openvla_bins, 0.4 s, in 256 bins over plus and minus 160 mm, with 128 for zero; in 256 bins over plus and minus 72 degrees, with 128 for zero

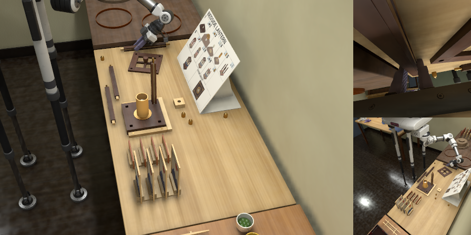R -206 -365 2165, -70 60 38, 21 69 -69, 20. Base. Camera 1275, 2 -71 -70

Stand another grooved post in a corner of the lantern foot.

132 113 112 129 130 126 27 128 128 128
